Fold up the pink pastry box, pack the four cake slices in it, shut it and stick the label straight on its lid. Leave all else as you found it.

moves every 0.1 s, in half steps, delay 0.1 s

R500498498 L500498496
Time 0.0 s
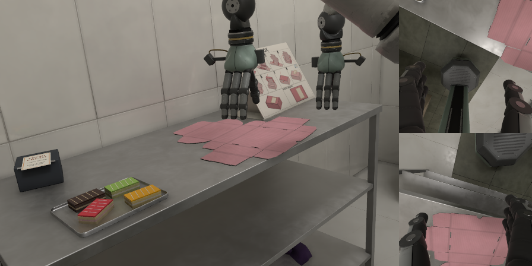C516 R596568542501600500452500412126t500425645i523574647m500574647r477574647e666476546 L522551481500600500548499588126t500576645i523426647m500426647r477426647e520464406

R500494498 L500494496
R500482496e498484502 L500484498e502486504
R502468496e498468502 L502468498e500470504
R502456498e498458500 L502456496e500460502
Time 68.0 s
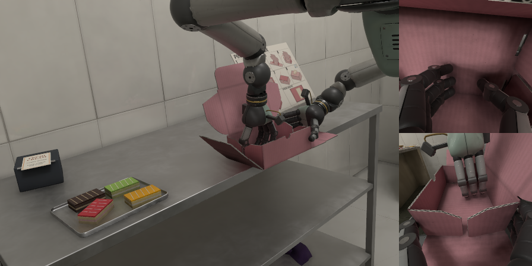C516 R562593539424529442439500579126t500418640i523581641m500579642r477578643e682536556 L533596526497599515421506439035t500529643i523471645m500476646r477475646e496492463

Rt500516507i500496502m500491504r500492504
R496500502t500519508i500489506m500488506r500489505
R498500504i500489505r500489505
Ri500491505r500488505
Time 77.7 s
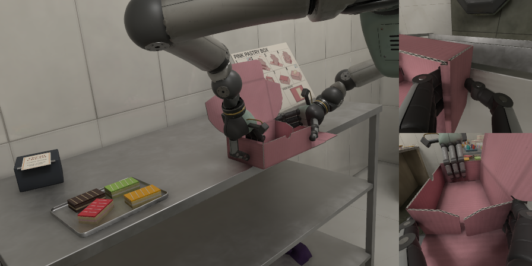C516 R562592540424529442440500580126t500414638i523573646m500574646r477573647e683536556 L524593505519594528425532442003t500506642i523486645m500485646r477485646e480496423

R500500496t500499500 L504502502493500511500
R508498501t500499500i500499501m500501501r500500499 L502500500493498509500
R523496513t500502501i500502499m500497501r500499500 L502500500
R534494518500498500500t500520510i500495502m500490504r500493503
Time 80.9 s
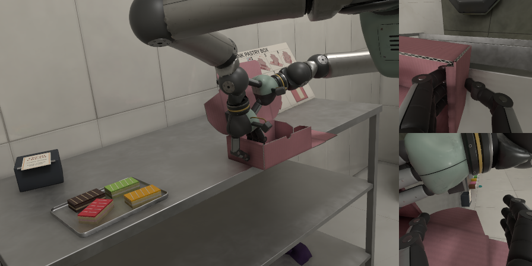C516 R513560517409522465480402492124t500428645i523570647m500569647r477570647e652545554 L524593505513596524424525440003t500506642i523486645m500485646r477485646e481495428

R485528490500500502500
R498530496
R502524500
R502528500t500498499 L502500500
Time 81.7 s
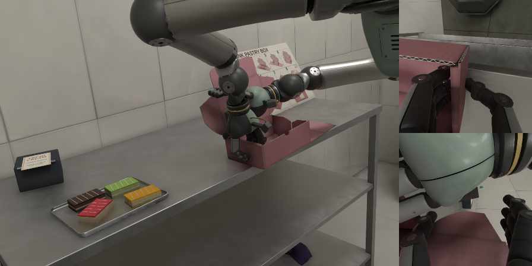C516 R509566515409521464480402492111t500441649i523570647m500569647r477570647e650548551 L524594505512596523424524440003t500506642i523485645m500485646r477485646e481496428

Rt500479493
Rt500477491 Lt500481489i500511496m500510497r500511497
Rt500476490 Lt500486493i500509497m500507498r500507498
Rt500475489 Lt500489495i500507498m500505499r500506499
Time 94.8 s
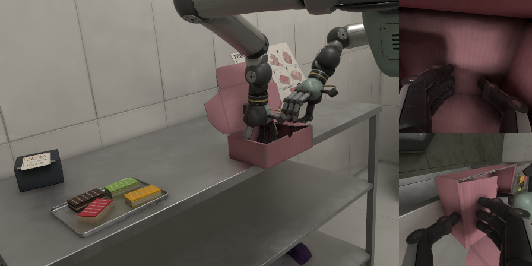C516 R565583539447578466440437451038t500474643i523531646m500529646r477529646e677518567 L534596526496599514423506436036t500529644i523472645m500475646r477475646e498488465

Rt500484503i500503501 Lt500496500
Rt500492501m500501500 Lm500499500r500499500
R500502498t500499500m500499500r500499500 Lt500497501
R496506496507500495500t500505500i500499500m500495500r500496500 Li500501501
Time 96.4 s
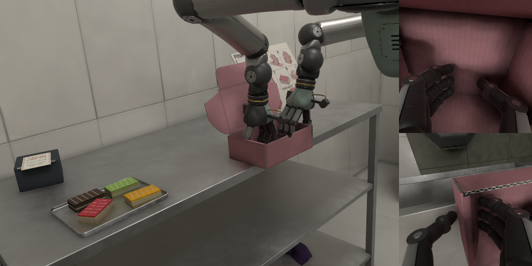C516 R566594538476597492425476438033t500478644i523529646m500528646r477527646e650514571 L534596526496599514423506436037t500528644i523472645m500474646r477474646e498488465

R511500505495502509500t500504499i500497500m500496500r500495500 Lt500496500
R511498505495502511500t500505499i500496499m500495499r500494499 Lt500495500i500503501m500501500r500501500
R506496505495500509500t500505499i500496499m500494499r500493499 Lt500496500
R502496502t500505499i500495500m500494499r500492499 Li500502501
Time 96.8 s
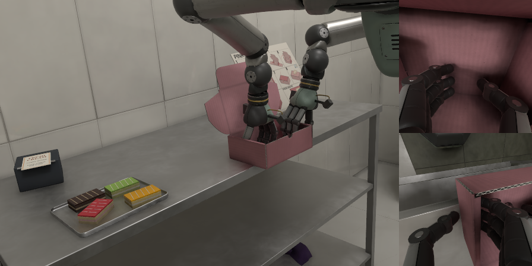C516 R567593539469594489427469440027t500482643i523526646m500526646r477526647e658514571 L534596526496599514423506436036t500528644i523472645m500475646r477475646e498488465

Rt500505499i500495500m500493499r500492499
Rt500506498i500495499m500493498r500491498 Lt500497500
R500500500t500506499i500494499m500492499r500491498 L500500500500500500500
Rt500506498i500494498m500492498r500490497
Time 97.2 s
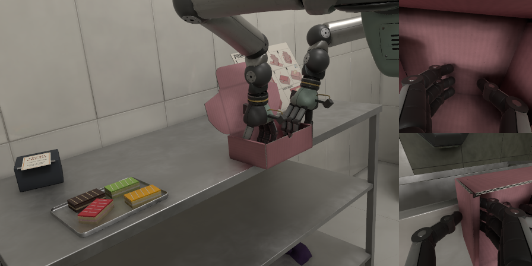C516 R567593539469594488427468440019t500486642i523523646m500523646r477523647e658514571 L534596527496599513423505436034t500526644i523473646m500475646r477475646e498488466

Rt500507498i500494499m500492499r500490498
Rt500508497i500494499m500492498r500490497
Rt500509497i500493499m500491498r500489497
Rt500510496r500489497 L498504496t500504502i500499501m500497501r500497501
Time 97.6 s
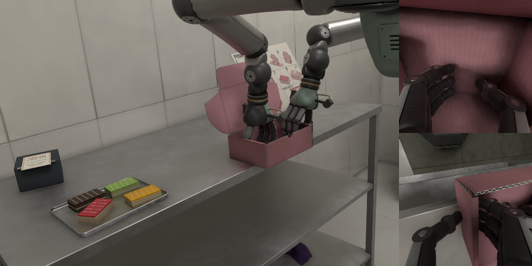C516 R567593539469594488427468440018t500486642i523522646m500522646r477522647e658514571 L534596527497599514423506436033t500526644i523473646m500475646r477475646e498488465

R506500501498500502500t500511496i500492498m500490497r500488497 L499516492502500500500i500498501
R508500501498500504500t500512495 L499526490504500502500t500504501
Rt500512495m500489497r500487496 Lt500505501m500499500r500499500
Rt500513494i500491497 L499528492t500506502
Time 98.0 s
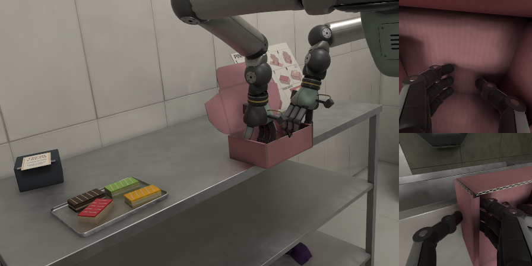C516 R567593539467594487427466440017t500487642i523522646m500522647r477522647e660514571 L534596527496599516423507436035t500525643i523472646m500472647r477472647e497488465

Ri500490497m500488496r500486495 Lt500507502
Rt500514493m500487496 Lt500508503
Rt500515493i500489497r500485495 L499526492500500500500
R504500500498500502500 Lt500509503i500498503
R504498500496500504500t500516492m500486495 Lt500510503
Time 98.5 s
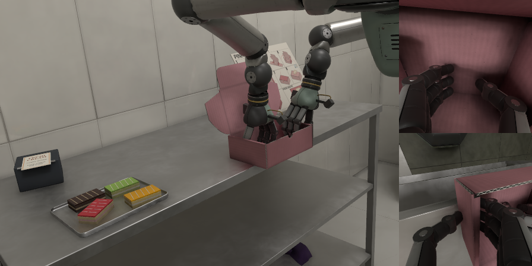C516 R567593539467593487428465440017t500488642i523522646m500522647r477522647e661514571 L534596527496599516423507436036t500526643i523473645m500472647r477472647e497488465

Ri500488496r500484494 Lt500511504
R504498500498500502500t500517491m500485495r500483494 Li500497503
Lt500512504
Rt500518491i500487496m500484495r500482494
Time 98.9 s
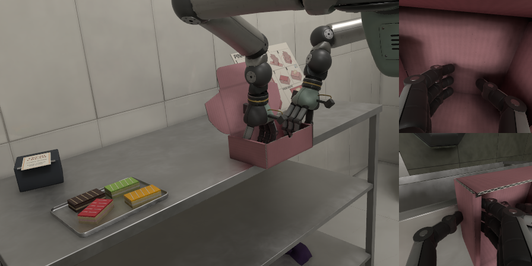C516 R567593539465593485428463441016t500488642i523522646m500522647r477522647e662514571 L535596527496599516423507436037t500527644i523474646m500472647r477472647e497488465

Rt500519490i500486495 Lt500513503i500495502
hold
Lt500514503
R502498498502500496500t500513494i500491497m500489497r500488496 Li500494502
R497498494512500485500t500503498i500498499m500497499r500497499 Lt500515503
R491498489519500474500t500499500i500501500m500501500r500501500 Lt500516503i500493502
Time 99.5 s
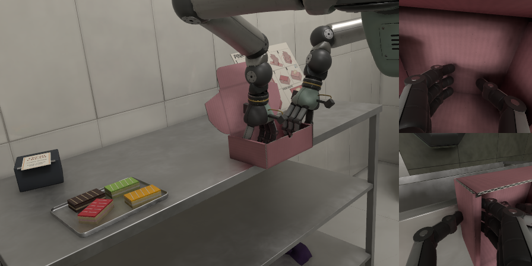C516 R567593539467594487427466440016t500488642i523522646m500522647r477522647e657514571 L535596527496599516423507436037t500527644i523474646m500472647r477472647e497488465

R491500489519500474500e401478503
R493502491516500480500t500501499i500501500m500502500r500502500e417464503 Li500492503
R493502491514500481500t500501499i500502500r500502500e422460499 Lt500516503i500491503
R495502493512500483500t500495502i500501500m500499499r500496499e430462496 Lt500517503
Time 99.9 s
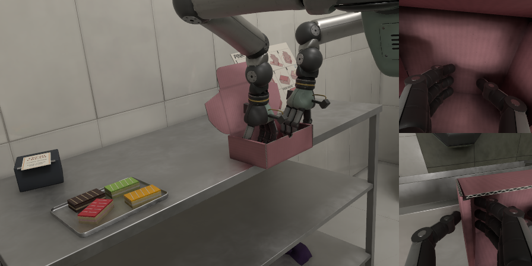C516 R567593539484599500423487437021t500485643i523523646m500523647r477523647e639507572 L535596527496599515423507436038t500528644i523475646m500472647r477472647e498488465

R494502495507500491500m500499499r500494499 Li500490503
Rt500495502r500497499e480484498 Li500489503
Rt500506498i500496499m500496499r500498499 Lt500517502i500489502
Rt500519493i500491498m500491498r500494498 Li500488502
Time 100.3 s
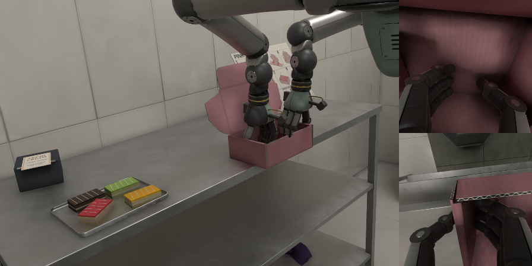C516 R566594538489599505423495437026t500480644i523524646m500523646r477521647e633503571 L535596527496599516423507436038t500528644i523474646m500472647r477472647e497488465

Rt500527487i500486496m500486496r500485495
R498498498i500487496m500486496r500485495 Li500487503
Rt500524488i500486496m500485496r500484495 Li500487503
R496498498500500502500t500524488e498484502 Li500486503
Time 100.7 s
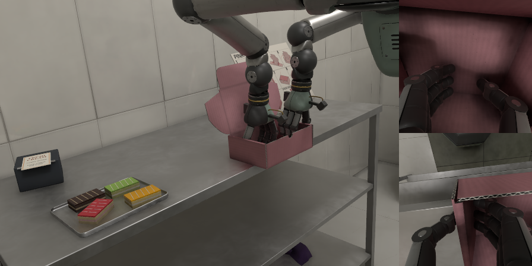C516 R567594538489599505423495437016t500485643i523519645m500518645r477518646e634503571 L535596527496599516423507436038t500528644i523474646m500472647r477472647e497488465

R498496498495500508500t500524488e519478508 Lt500517503
R496494498489500513500t500524487m500489496r500488496 Li500485503
R496492498486500517500t500523488i500492498
R494488495486500519500t500522488m500492497r500490496 Li500484503
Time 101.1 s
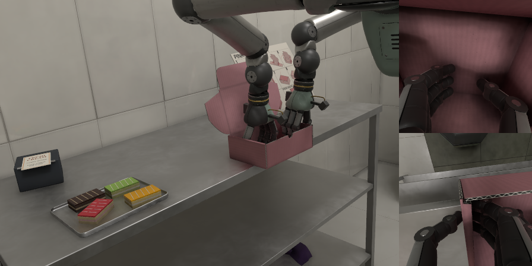C516 R567594539484599500423487437004t500490642i523512643m500512644r477512644e642502573 L535596527496599515423507437038t500528644i523474646m500472647r477472647e497488465

R494488497486500519500
R494488497486500519500i500493498m500491497r500489496 Li500483503
R494486497486500519500m500490497r500488496 Li500482503
R492486497488500517500m500489496r500487495
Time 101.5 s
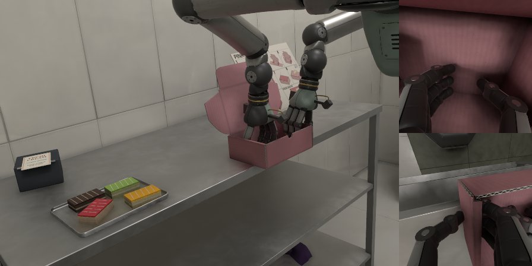C516 R568594539472595490426472439004t500490642i523512645m500512645r477513645e654504574 L535596527496599515423507437038t500528644i523474646m500472647r477472647e497488465

R492488497493500511500i500492497 Li500481503
Rt500522488r500486494
R490488497500500504500
Li500480504
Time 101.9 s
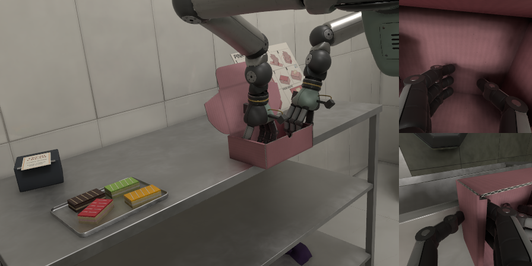C516 R568594539467593486427465441004t500490642i523511645m500512645r477512646e658505574 L535596527497599515423507437038t500528644i523473646m500472647r477472647e497488465

R492488497
Lt500516504
R492488497500500500500 L497522490t500519503i500477503m500497500r500497500
R494492497504500496500 L497500490t500523503i500472502m500494500r500494500
R496496500509500493500 L497478492t500527501i500469500m500491500r500491500
R500500500509500489500t500521489m500488494 L498456496t500522499i500477498m500492500r500492500
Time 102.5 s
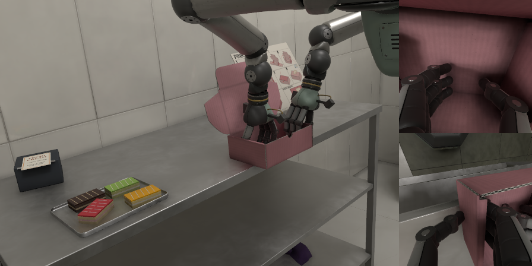C516 R567593539469594488427468440004t500491642i523512645m500513646r477513646e655504574 L534595526497599515423507437054t500541647i523455649m500469647r477469647e496487464

R506504501509502489500 L500440496t500513498i500504499e495460491
R510506501507502493500t500518490i500489495m500485493r500483492 L499438494t500507497i500516499e497460492
R512506503 L495442493t500504498i500518500e493464487
L491464493t500502497i500511499e497478492
